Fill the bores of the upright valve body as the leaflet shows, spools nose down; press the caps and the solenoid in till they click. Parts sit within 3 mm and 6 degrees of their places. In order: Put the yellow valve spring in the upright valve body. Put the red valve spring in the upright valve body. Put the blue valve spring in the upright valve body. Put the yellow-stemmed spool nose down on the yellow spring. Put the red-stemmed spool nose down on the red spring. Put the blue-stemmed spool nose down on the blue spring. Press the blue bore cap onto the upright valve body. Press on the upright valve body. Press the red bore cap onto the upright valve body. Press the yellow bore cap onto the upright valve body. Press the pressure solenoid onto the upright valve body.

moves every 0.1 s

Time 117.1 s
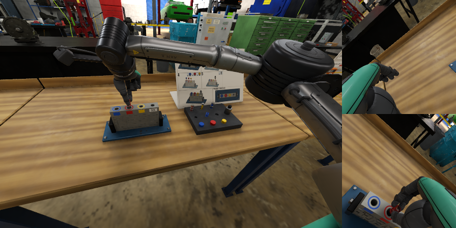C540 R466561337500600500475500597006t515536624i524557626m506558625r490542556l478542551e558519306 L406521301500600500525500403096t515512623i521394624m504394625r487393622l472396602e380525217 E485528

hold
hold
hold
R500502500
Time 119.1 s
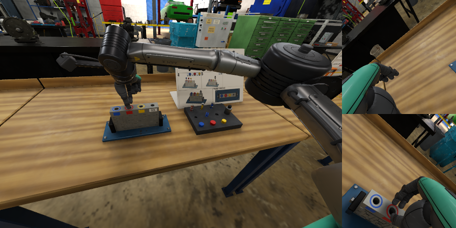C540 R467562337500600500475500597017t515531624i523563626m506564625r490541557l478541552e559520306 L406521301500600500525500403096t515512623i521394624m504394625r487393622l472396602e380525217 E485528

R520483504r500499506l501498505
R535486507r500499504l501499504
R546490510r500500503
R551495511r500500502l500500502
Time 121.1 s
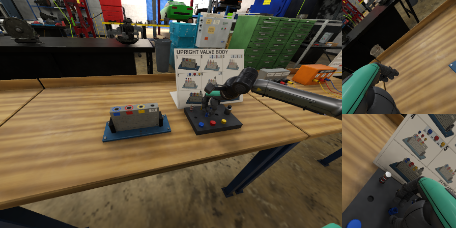C540 R549584356500600500475500597023t515528624i524566626m506566625r490540566l479539559e619535275 L406522301500600500525500403096t515512623i521394624m504394625r487393622l472396602e380525217 E485528

R500507500
hold
hold
hold
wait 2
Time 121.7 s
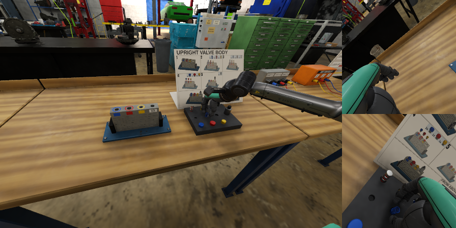C539 R549585356500600500475500597023t515528624i524566626m506566625r490540566l479539559e619535275 L406522301500600500525500403096t515512623i521394624m504394625r487393622l472396602e379525217 E485528

R500499500
hold
R500499500
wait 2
Rt500504500i500494500m500495500
R500500499
Rt500504500i500494500m500495500
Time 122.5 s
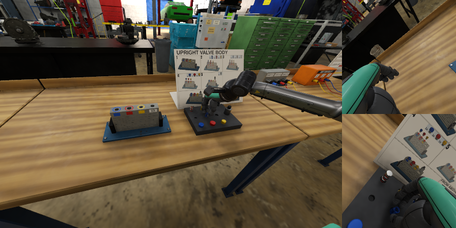C539 R549585356500600500475500597015t515531624i524561626m506562625r490540566l479539559e619535275 L406522301500600500525500403096t515512623i521394624m504394625r487393622l472396602e379525217 E485528

Rt500504500i500493500m500495500
Rt500504500i500494500m500495500
Rt500504500i500493499m500495500
Rt500504500i500494499m500495500
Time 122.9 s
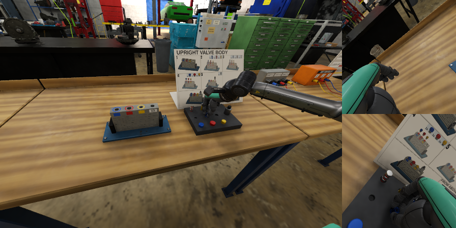C539 R549585356500600500475500597006t515534625i524554626m506556626r490540566l479539559e619535275 L406522301500600500525500403096t515512623i521394624m504394625r487393622l472396602e379525217 E485528

Rt500501499i499498499m500499499
Rt500506498i499498499m500498498r500500499l500500499
Rt501511496i498496498m500497497r500500497l500500497
Rt501512496m500495498
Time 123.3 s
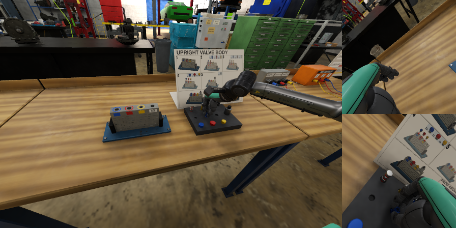C539 R549585356500600500475500597004t515536624i524553625m506556625r490540564l479539557e619535275 L406522301500600500525500403096t515512623i521394624m504394625r487393622l472396602e379525217 E485528

Ri498495498r500500497l501500497
Rr500500497
Rt501509498i499494498l501501498
Rr500500497l500500498
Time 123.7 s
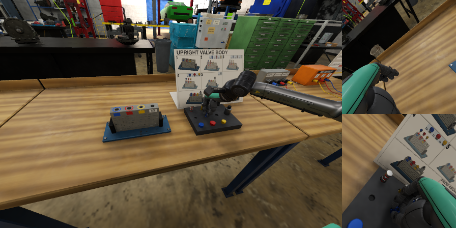C539 R549585356500600500475500597004t515536624i524553625m506556625r490540561l479540555e619535275 L406522301500600500525500403096t515512623i521394624m504394625r487393622l472396602e379525217 E485528

hold
Rt501510497r500501497l500500498
hold
R501496500
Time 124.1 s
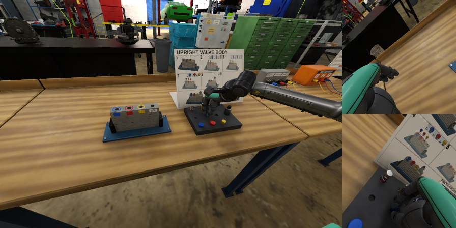C539 R549585356500600500475500597003t515536624i524553625m506556625r490541558l479540553e619535275 L406522301500600500525500403096t515512623i521394624m504394625r487393622l472396602e379525217 E485528

R501490499i498495498r500501498l500501499
R497481498
R490471497
R479466495r499501499l500501499
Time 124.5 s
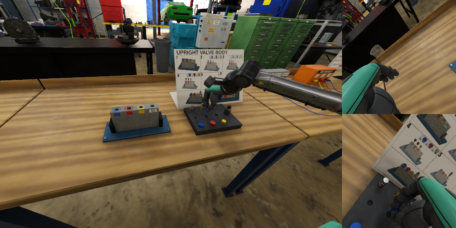C539 R546576355500600500475500597004t515536624i524553625m506556625r490542556l478541552e619534276 L406522301500600500525500403096t515512623i521394624m504394625r487393622l472396602e379525217 E485528

R468466493
R459469491
R455475490e477485525
R453480490
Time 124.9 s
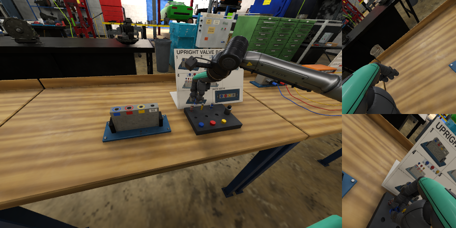C540 R529563351500600500475500597004t515536624i524553625m506556625r490542556l478542551e611529285 L406521301500600500525500403096t515512623i521394624m504394625r487393622l472396602e380524217 E485528

R452482489
R450484489
R450488489
R449490489
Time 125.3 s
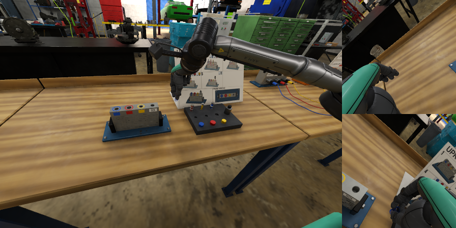C540 R508557346500600500475500597004t515536624i524553625m506556625r490542556l478542551e597523295 L406521301500600500525500403096t515512623i521394624m504394625r487393622l472396602e380525218 E485528

R449491488
R449493488
R449495488501500500500
R449496488e455488510
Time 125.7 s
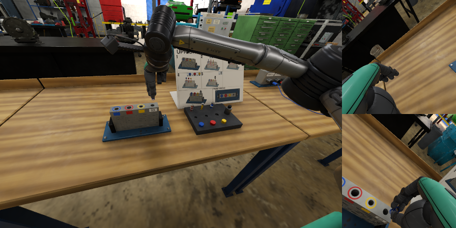C540 R486555341500600500475500597004t515536624i524553625m506556625r490542556l478542551e578519303 L406521301500600500525500403096t515512623i521394624m504394625r487393622l472396602e380525218 E485528

R449498488
R450500488
R453504489
R458506491
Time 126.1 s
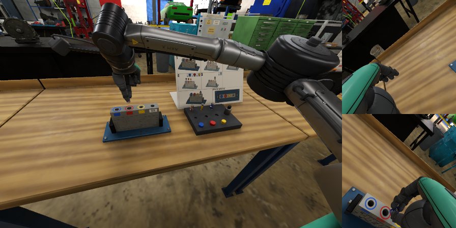C539 R465556336500600500475500597004t515536624i524553625m506556625r490542556l478542551e558517305 L406522301500600500525500403096t515512623i521394624m504394625r487393622l472396602e380525217 E485528

R466509493
R477511494
R489512497
R496510499
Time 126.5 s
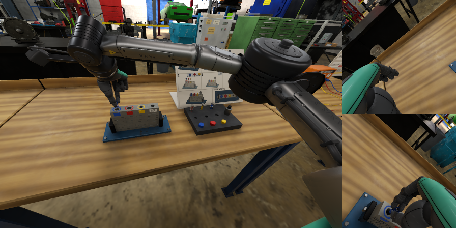C539 R456560334500600500475500597004t515536624i524553625m506556625r490542556l478542551e548518305 L406522301500600500525500403096t515512623i521394624m504394625r487393622l472396602e380525218 E485528

hold
hold
Rt500510497i499496499m500494497r500501500
hold
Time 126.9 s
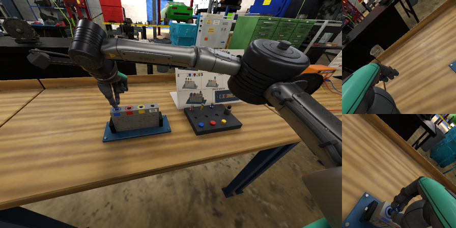C539 R456562334500600500475500597004t515536624i524554626m506556625r490543556l478542551e548519305 L406522301500600500525500403096t515512623i521394624m504394625r487393622l472396602e380525217 E485528

R500500500
R500502501
R500504501
R500505500
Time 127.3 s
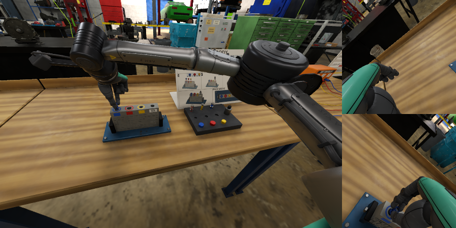C539 R456563334500600500475500597004t515536624i524554626m507556625r490543556l478542551e548519305 L406522301500600500525500403096t515512623i521394624m504394625r487393622l472396602e380525217 E485528

R500506500
R501507500
R501505500
hold
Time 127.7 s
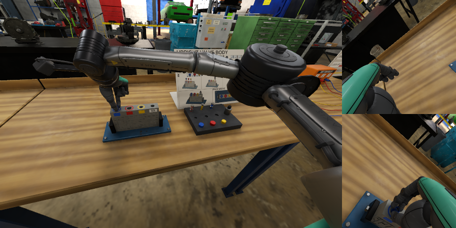C539 R456565334500600500475500597004t515536624i524554626m507556625r490543556l478542551e548520306 L406522301500600500525500403096t515512623i521394624m504394625r487393622l472396602e380525217 E485528

hold
hold
Rt500505499i500498499m499497499
R500499500t500499500i500499500m500499500
Ri500501500m500501500
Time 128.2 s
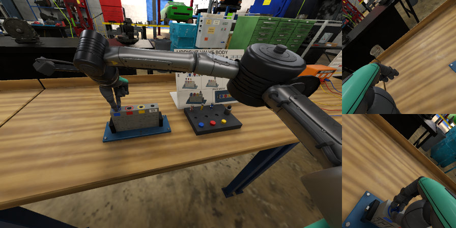C539 R456565334500600500475500597005t515535624i524554626m506556625r490543556l478542551e548520306 L406522301500600500525500403096t515512623i521394624m504394625r487393622l472396602e380525217 E485528

Rt500499500i500502500m501502500
Rt500499500i500503500m500503500
R501498499t500498500i500503500m500503500
R502491500t500492500i499511500m500507500r500498503l500499503
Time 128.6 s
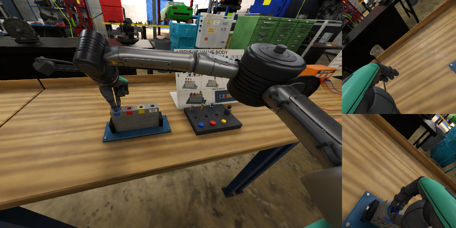C539 R456565334500600500475500597010t515533625i524557626m507559625r490543556l478542551e548520306 L406522301500600500525500403096t515512623i521394624m504394625r487393622l472396602e380525217 E485528

R505484502t500494500i499509500r500497504
R518482507t500497500r500498506l501498506
R533485512l500499503
R543489516l500500503
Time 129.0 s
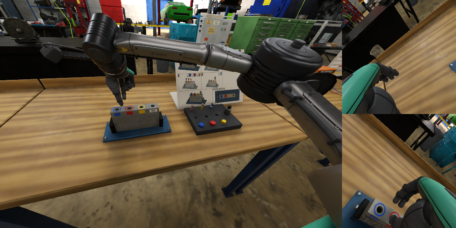C539 R463558337500600500475500597023t515528625i523566626m507565626r490540562l478540556e556518306 L406522301500600500525500403096t515512623i521394624m504394625r487393622l472396602e380525218 E485528

R548492518r500500502l500500502
R549495518r500500502
R549497518r500500502
R549499518r500500502l501500501
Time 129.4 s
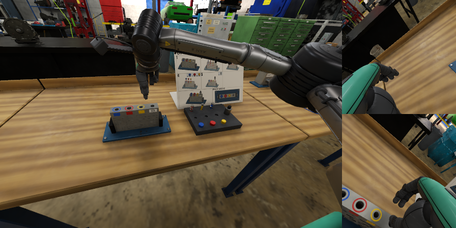C539 R484556345499600500475499597023t515528625i523566626m507565626r490540564l478540558e574519304 L406522301500600500525500403096t515512623i521394624m504394625r487393622l472396602e379525217 E485528

R549501518
R549502518
R549503519l500499501
R549505518
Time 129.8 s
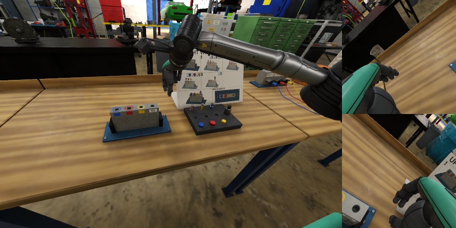C539 R505557354500600501475499597023t515528625i523566626m507565626r490540566l479539559e591523299 L406522301500600500525500403096t515512623i521394624m504394625r487393622l472396602e379525217 E485528

R549506518
R549508518
R548511518
R547515518
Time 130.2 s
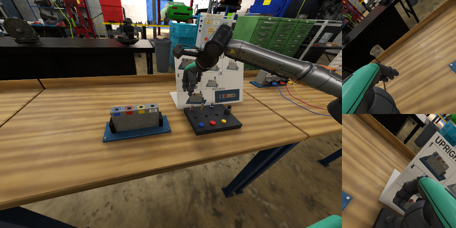C539 R526561362500600500475500597023t515528625i523566626m507565626r490540566l478539560e603527292 L406522301500600500525500403096t515512623i521394624m504394625r487393622l472396602e379525217 E485528

R545518517
R541524515
R534528512
R521530508
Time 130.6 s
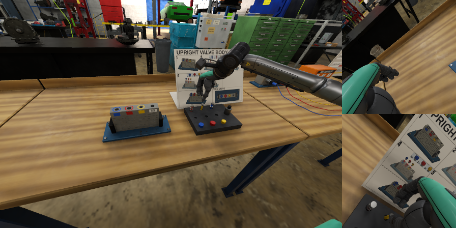C539 R543570368500600500475500597023t515528625i523566626m507565626r490540566l478539560e611532286 L406522301500600500525500403096t515512623i521394624m504394625r487393622l472396602e379525217 E485528

R510529504
R503523501500500500500e503502497
R501515500
R500507500
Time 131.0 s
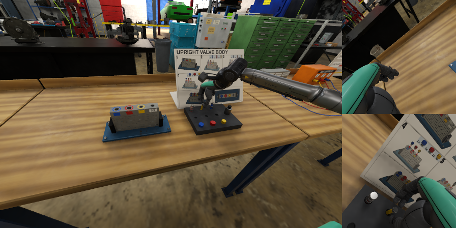C540 R546580369500600500475500597023t515528625i523566626m507565626r490540566l478539560e612533284 L406522301500600500525500403096t515512623i521394624m504394625r487393622l472396602e380525217 E485528

R500503499
hold
hold
Rt500503500i500495500m499497500
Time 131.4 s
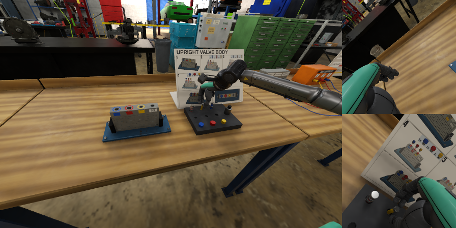C540 R546581369500600500475500597022t515528625i523566626m507565626r490540566l478539560e612534284 L406521301500600500525500403096t515512623i521394624m504394625r487393622l472396602e380525218 E485528

Rt500506500i500493500m499494500
R500500500i500493499
Rt500505500i500492499m500494500
Rt500505500i500493500m500494500
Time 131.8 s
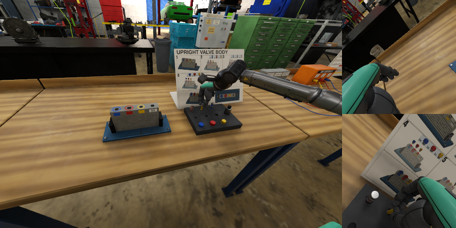C540 R546581369500600500475500597008t515534625i523556626m506558626r490540566l478539560e612534284 L406521301500600500525500403096t515512623i521394624m504394625r487393622l472396602e380525217 E485528

Rt500505500i500495500m500494500
Rt500501499m500499499
Rt500507498i499497499m500497498l501500499
Rt501512496i499495498m500495497r500500497l501500497
